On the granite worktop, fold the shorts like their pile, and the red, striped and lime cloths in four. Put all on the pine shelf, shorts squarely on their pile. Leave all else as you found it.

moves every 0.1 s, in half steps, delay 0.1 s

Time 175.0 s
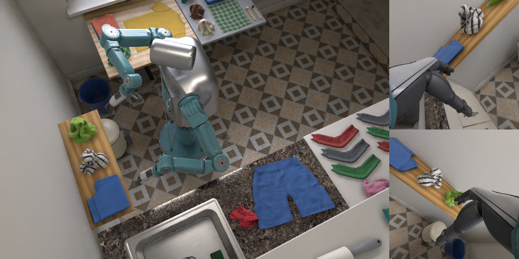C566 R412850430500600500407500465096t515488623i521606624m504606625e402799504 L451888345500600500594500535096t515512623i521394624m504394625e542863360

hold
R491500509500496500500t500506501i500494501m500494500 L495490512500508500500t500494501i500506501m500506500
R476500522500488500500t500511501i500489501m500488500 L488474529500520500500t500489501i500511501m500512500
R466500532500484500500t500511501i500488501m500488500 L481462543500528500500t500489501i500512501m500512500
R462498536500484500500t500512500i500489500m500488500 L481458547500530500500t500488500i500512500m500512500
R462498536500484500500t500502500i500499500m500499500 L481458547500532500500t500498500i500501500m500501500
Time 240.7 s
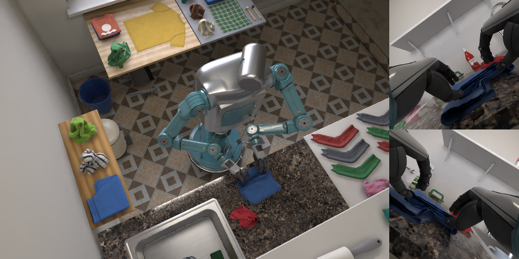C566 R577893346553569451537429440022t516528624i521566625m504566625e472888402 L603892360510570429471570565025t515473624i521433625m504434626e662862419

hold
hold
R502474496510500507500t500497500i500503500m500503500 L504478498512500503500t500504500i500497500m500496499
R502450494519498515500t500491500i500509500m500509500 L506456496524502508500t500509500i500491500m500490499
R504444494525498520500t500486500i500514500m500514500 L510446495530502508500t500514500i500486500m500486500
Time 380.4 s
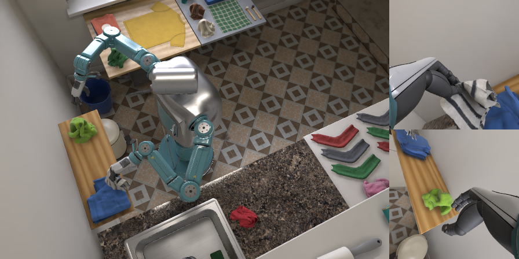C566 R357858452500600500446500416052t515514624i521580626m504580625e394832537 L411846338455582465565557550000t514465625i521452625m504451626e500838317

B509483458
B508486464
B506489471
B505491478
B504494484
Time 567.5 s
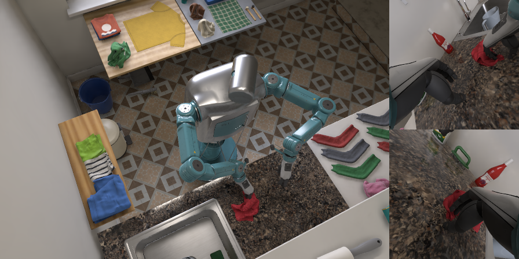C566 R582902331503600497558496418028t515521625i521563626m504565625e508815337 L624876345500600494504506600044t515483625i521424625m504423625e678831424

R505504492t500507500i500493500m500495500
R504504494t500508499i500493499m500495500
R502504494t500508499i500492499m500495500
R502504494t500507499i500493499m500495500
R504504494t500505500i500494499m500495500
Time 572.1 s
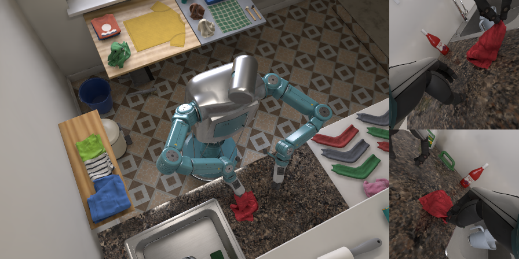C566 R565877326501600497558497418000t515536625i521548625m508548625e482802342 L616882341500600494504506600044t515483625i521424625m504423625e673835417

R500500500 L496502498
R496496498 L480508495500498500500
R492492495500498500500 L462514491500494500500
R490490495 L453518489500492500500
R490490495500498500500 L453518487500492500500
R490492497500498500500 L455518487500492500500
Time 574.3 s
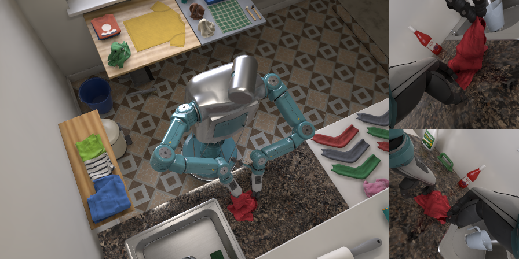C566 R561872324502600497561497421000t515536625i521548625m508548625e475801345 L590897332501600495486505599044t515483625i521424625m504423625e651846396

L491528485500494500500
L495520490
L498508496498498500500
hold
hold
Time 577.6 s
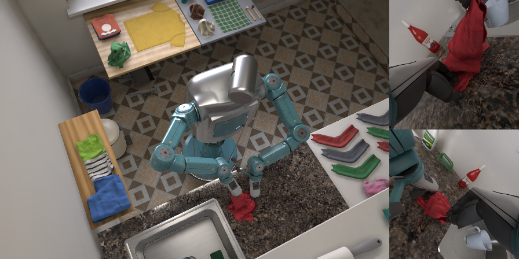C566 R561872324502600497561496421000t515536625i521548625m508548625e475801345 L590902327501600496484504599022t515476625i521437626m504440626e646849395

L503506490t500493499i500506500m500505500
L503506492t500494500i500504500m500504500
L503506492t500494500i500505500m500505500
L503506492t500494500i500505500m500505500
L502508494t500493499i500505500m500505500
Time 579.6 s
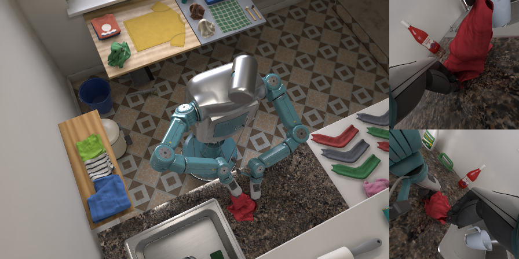C566 R561872323502600497561497421000t515536625i521548625m508548625e475801345 L590901325501600495484505599000t514454624i522451625m505455624e646848394

L515468511t504478490i497518492
L519470513m500506496
L521474515t503479490
L519474515i497517492
L519474513t503479490
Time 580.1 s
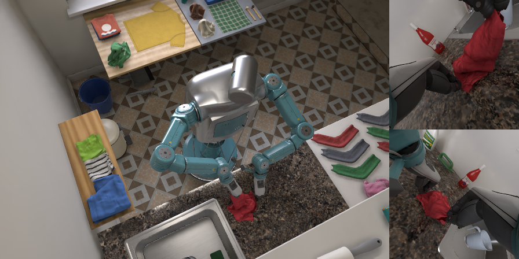C566 R561872324502600497561497421000t515536625i521548625m508548625e475801345 L595894329501600495484505599000t515455624i522451625m505455625e652845397

L513482509
Lt500502501i498498500m499495501
hold
Lt500497499i497503499m499497500
Lt501493497i498507498m499500500
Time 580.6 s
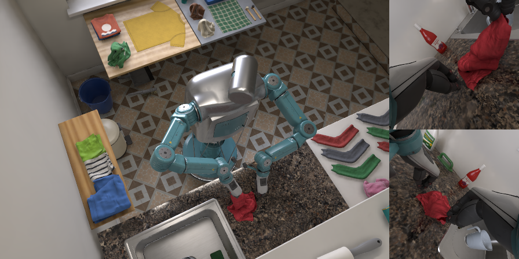C566 R561872324502600497561497421000t515536625i521548625m508548625e475801345 L597891330501600495484505599000t515455624i522447626m504452624e653844398

Lt500498498i499505498m499499500
Lt500502500i500503499m499497501
hold
Lt500500499
hold
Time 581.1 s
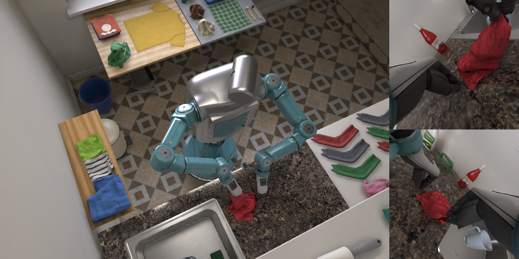C566 R561872324502600497561497421000t515536625i521548625m508548625e475801345 L597891330501600495484505599000t514458624i522450626m503450625e653844398

Lt501498499
Lt501496499m500501500
Lt501497499m500501500
L496502498500498502500t501506501i501489503m500492501
L492504495500496502500t501520501i501479502m500482501
L488506493502494500500t501526500i501475501m501479500
L488506493502494500500i499481498m501482499
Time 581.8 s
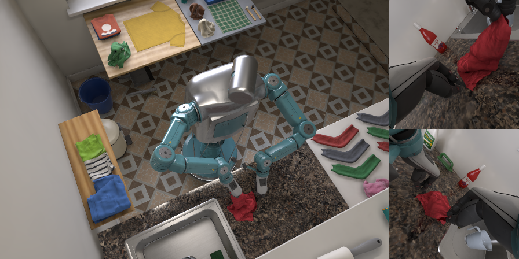C566 R561872324502600497561497421000t515536625i521548625m508548625e475801345 L596892329501600495482505598018t514470625i523437628m503437626e652844397

L490508495
L492510495500496500500t500503500i499496499m500495500
L490512495502496500500e487500491
L490516495502494500500e485502491
L490522495t501499501i500501500e486508495
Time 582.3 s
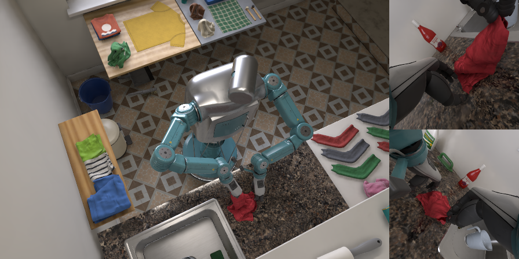C566 R561872324502600497561497421000t515536625i521548625m508548625e475801345 L593894328501600497478503598046t514484624i522422626m504424625e649845395

L490526495500498500500e486512497
L492528495500498500500t501499500
L494524498500498500500
L496514498
hold
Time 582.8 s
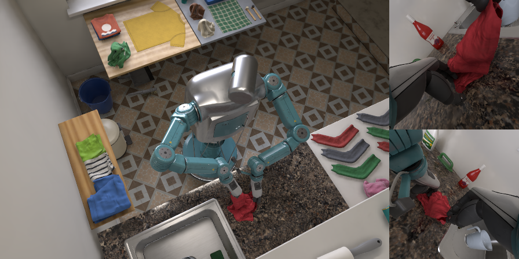C566 R561872324502600497561497421000t515536625i521548625m508548625e475800345 L591901327501600497475503597045t515483624i522423626m504423625e645848394

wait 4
L502500500
hold
hold
hold
L500502500
L500504500
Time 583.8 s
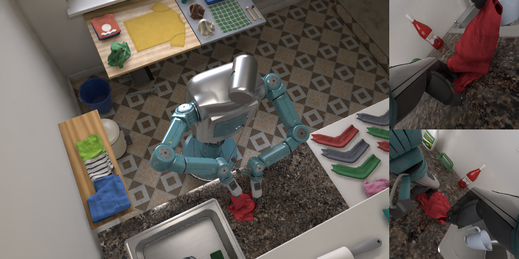C566 R561872324502600497561497421000t515536625i521548625m508548625e475800345 L591901327501600497475503597045t515483624i522423626m504423625e645848394

L500508500
L500508500
L500508500
L500508500
L500508500
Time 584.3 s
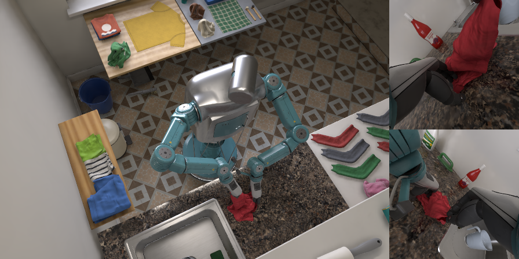C566 R561872324502600497561497421000t515536625i521548625m508548625e475800345 L591902327501600497475503597045t515483624i522423626m504423625e645849394

L500510500
hold
L500508500
hold
hold
L502506500t501500501
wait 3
L500508500500498500500
hold
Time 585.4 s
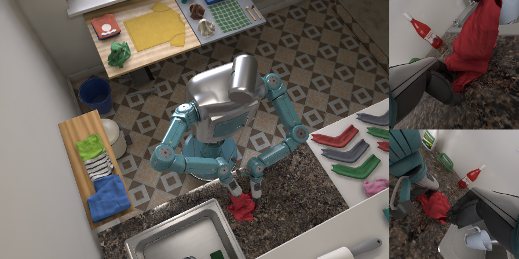C566 R561872324502600497561497421000t515536625i521548625m508548625e475800345 L591902327500600498475502597045t515483625i522423626m504423625e645849394

L500506500502500500500
L500506500504500500500
hold
Li500500499
hold
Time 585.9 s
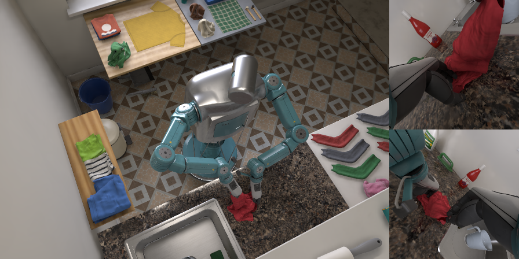C566 R561872324502600497561497421000t515536625i521548625m508548625e475800345 L591902326500600499475501597045t515483625i521423626m504424625e645849394

L500508502
Lt501500499m501499500
hold
L500508500
hold
Li499500501
Lm500500501
Lt500496500i500504500m500504500
L500508498i500505500
Lt499496500i500505500m499505500
L500508498t500496500i500505500m499504500
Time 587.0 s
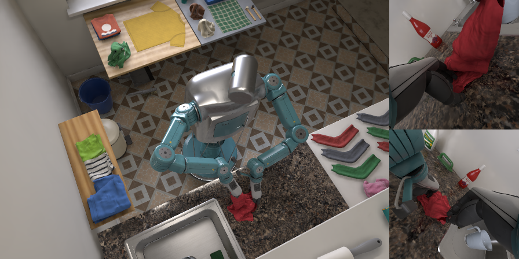C566 R561872324502600497561497421000t515536625i521548625m508548625e475800345 L591903326500600499475501597039t515481624i521427625m505427625e644849394

L502508498i500505500m500504500
L502508496t500497500i500505500m500504500
L502508496t500497500i500505500m500504500
L500508496t500496500i500505500m500504500
L500508498i500505500m500504500
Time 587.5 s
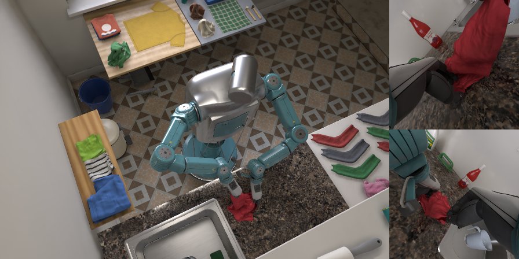C566 R561872324502600497561497421000t515536625i521548625m508548625e475800345 L591903325500600499475501597029t515477624i521433625m504434625e644849394

L500508498t500496500i500505500m500504500
L500510498t500496500i500505500m500504500
L500510498t500496500i500505500m500504500
L502510498t500495500i500505500m500504500
L502510496t500495500i500505500m500504500
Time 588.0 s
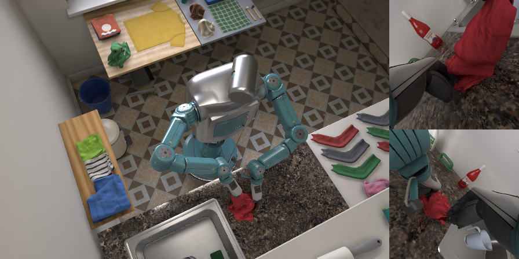C566 R561872324502600497561496421000t515536625i521548625m508548625e475800345 L591903324500600499475501597019t515474624i521441625m504440625e644849394

L502510496t500494500i500505500m500504500
L502510494t500493500i500505500m500504501
Lt500493500i500505500m500504501
Lt500491499i500505499m500505500
Lt501491499i500506499m500506500
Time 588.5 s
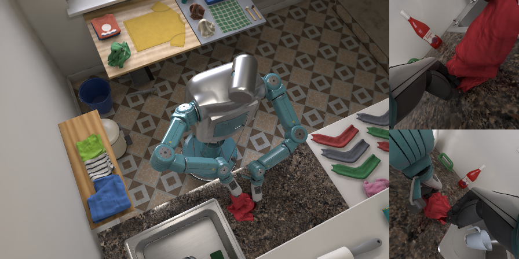C566 R561872324502600497561496421000t515536625i521548625m508548625e475800345 L591902323499600500475500597008t515470625i521448626m504446626e643849393

L504508498t501491499m500505500
Lt501491499m500505500
L502510500t501488496i499505498m500503498
Lt501479492i499510495m501507496
Lt502470488i498517492m501510495
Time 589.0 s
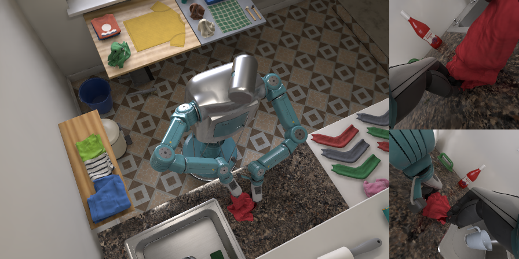C566 R561872324502600497561497421000t515536625i521548625m508548625e475800345 L591902323500600499475500597000t516466625i521452625m504451626e643849393

Lt502469488m501510495
hold
Li498517491m502509495
Lt502470487
L504506500i498518491
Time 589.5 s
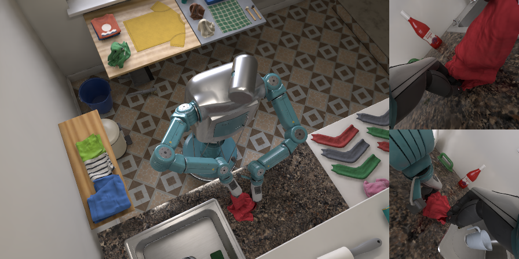C566 R561872324502600497561496421000t515536625i521548625m508548625e475800345 L591902323500600499475500597000t516465625i521452625m504453625e643849393

L504492504
L505478508
L509470511
L515468515
L517470517
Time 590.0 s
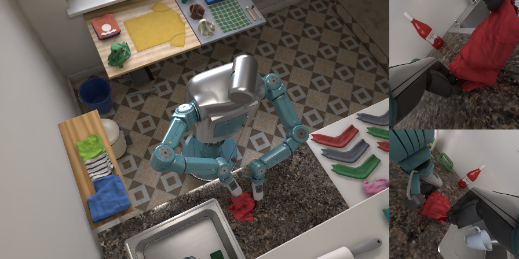C566 R561872324502600497561497421000t515536625i521548625m508548625e475800345 L593899324500600500475500597000t516464625i521451625m506453626e645847394

L519472517
L521474517
L519476515
L511486511500500500500
hold
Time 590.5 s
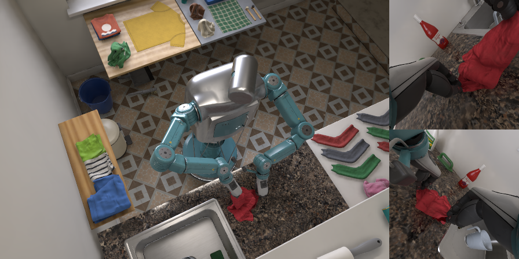C566 R561872324502600497561497421000t515536625i521548625m508548625e475800345 L598891329500600499475501597000t516464625i521451625m506453626e652844397

L500500500
hold
hold
R504492506502500498500 L503486508
R509478513502502498500 L511464521500500504500
R513466519504504496500 L516448531498498506500e533472516
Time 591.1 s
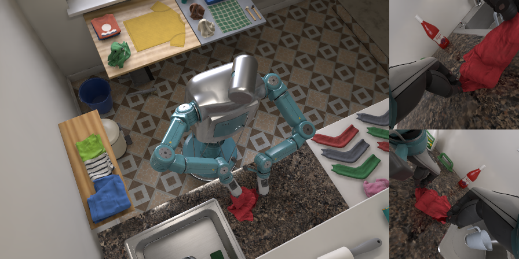C566 R561871324503600498561497421000t515536625i521548625m508548625e475800345 L598889330500600499475501597000t516464625i521451625m506453626e654843398

R515464521 L516444537
R515466521504502496500 L516444535500498504500
R513464521504502496500 L514444533500498506500
R515464521504504496500 L516444535500498506500
R515464521504504496500 L516444535500498506500
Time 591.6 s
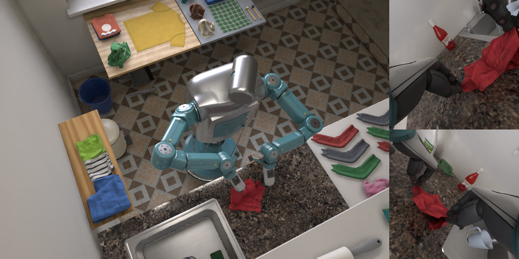C566 R565862330506600501558498419000t515536625i521548625m508548625e477795347 L602875339495600498473501596000t516464625i521451625m506453626e661836403

R515464521504504496500 L516444535
R515464521504502496500 L516444533500500504500
R515464521504502496500 L516444533500498506500
R517464521504504496500 L516444535500498506500e522470524
R513464521504504496500 L516444535500498504500e519468521
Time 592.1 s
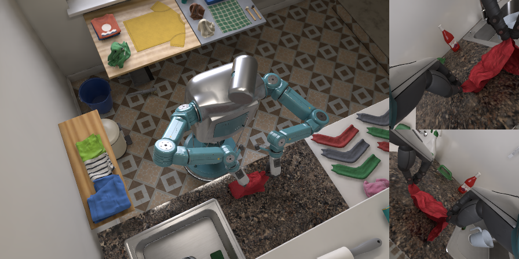C566 R569852335509599504556499417000t515536625i521548625m508548625e479791349 L606860348490599496472501596000t516464625i521451625m506453626e667830408

R509462519504502496500 L516444535500498504500e520472523
R501464516504502496500 L516444535500498506500e516472523
R497464512504504496500 L516444533500498506500
R495464512504504496500 L516444533500500504500
R495466512504502496500 L514444535500500504500
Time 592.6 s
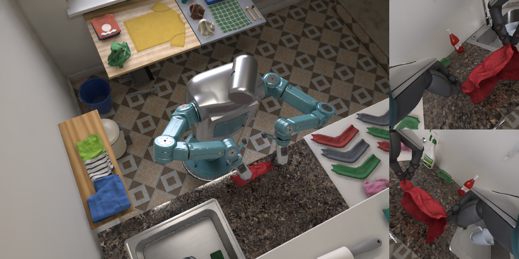C566 R570844340512599507554500416000t515536625i521548625m508548625e478788351 L610847356486599495470501595000t516464625i521451625m506453626e671824413

R497474508502502496500 L510458527500498504500
R498488504 L505480512
hold
R500500498
hold
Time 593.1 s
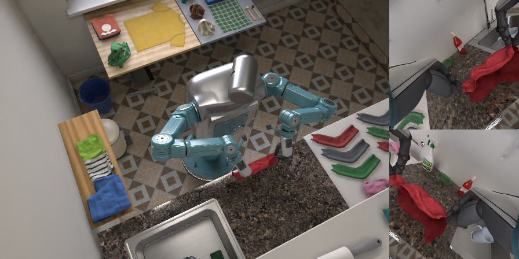C566 R570839341515598509552500415000t515536625i521548625m508548625e476787352 L612838361484599495470500595000t516464625i521451625m506453625e673820417

hold
hold
hold
hold
hold
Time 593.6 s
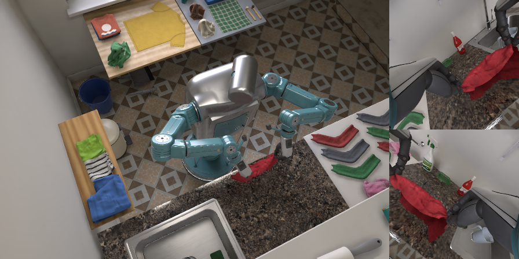C566 R570838341515598509552500415000t515536625i521548625m508548625e476787352 L612838361484599495470500595000t516464625i521451625m506453625e673820417

hold
hold
hold
hold
hold
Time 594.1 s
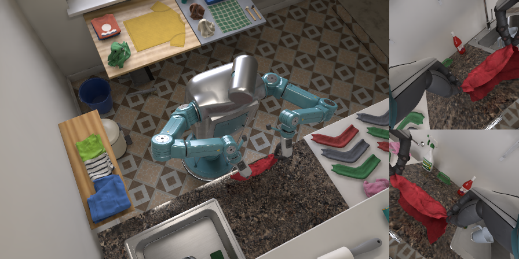C566 R570839341515598509552500415000t515536625i521548625m508548625e476787352 L612839361484599495470500595000t516464625i521451625m506453625e673820417

hold
hold
hold
hold
hold
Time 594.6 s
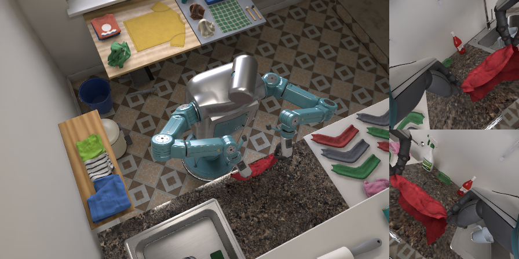C566 R570839341515598509552500415000t515536625i521548625m508548625e476787352 L612839361484599495470500595000t516464625i521451625m506453625e673820417

hold
hold
hold
hold
hold
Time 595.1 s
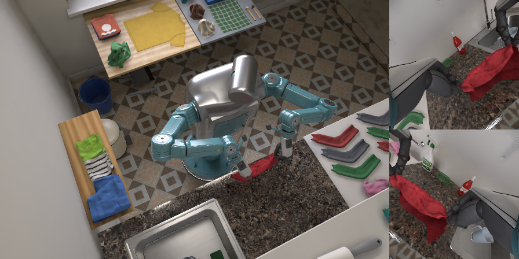C566 R570839341515598509552500415000t515536625i521548625m508548625e476787352 L612838361484599495470500595000t516464625i521451625m506453625e673820417

hold
hold
hold
hold
hold
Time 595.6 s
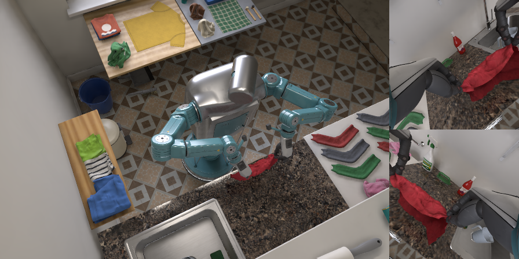C566 R570839341515598509552500415000t515536625i521548625m508548625e476787352 L612839361484599495470500595000t516464625i521451625m506453625e673820417

hold
hold
R489514519508498505500 L493514522510502503500
R479526539515496509500e494500504 L483528541518504507500
R475534548521496513500 L479536551522504507500
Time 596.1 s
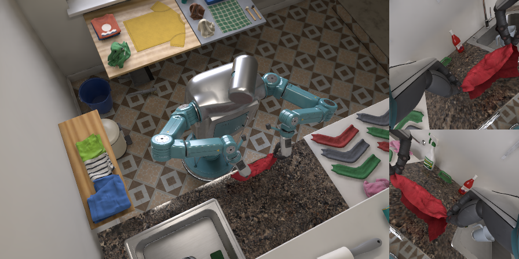C566 R568840344513598513553504415000t515536625i521548625m508548625e476787352 L611840364482598499471496595000t516464625i521451625m506453625e673820417

R475536550521496513500 L479536551522504507500
R475538550519496511500 L479536551522504507500
R475536548517496511500 L477536551522504507500
R477538549519496511500 L477538549522504505500
R481544543519496511500 L479544543520504505500
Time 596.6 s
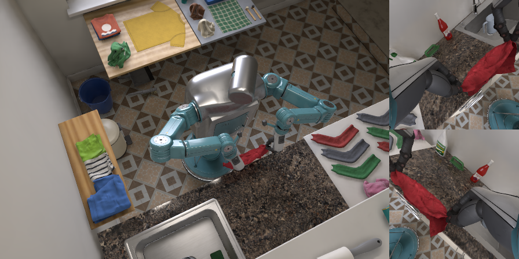C566 R561851359501595531555526420000t515536625i521547625m508548625e474789351 L604851379476595520475474593000t516464625i521451625m506453625e674825417

R488554527513498509500e511512487 L486554527516504505500
R495564512508498507500e517512485 L493564512510502503500
R498568504504498502500 L498568502
R500570500 L502570498502500500500
R503568492 L505566492
